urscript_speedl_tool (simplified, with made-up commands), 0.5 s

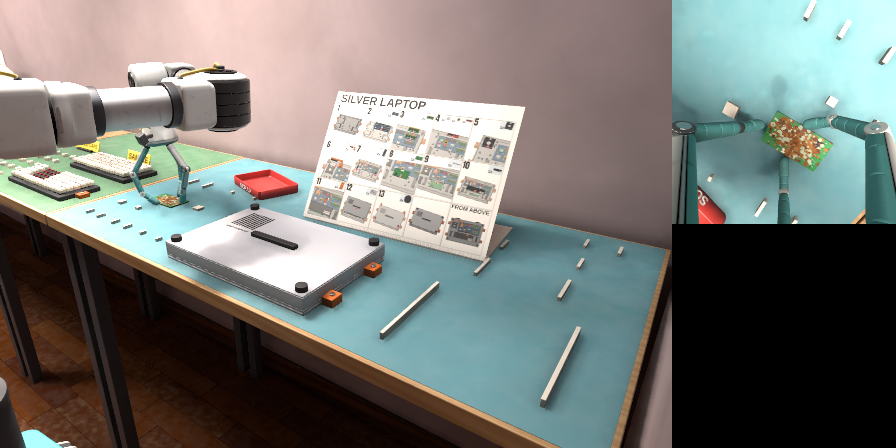R -407 415 1138, 9 99 -7, -79 12 60, 64, tips 0 -38 188, 33 19 189, -33 19 189. Base. Camera 418, 0 39 92, 100 1 0

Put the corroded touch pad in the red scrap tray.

speedl(in_tool([0.000, 0.004, 0.012, 0.00, 0.00, 0.00]), a=5)
rq_move(200)
set_thumb([0.000, 0.011, 0.000])
set_index([-0.013, -0.008, -0.002])
set_middle([0.014, -0.008, -0.002])
set_base([0.000, 0.000, 0.000])
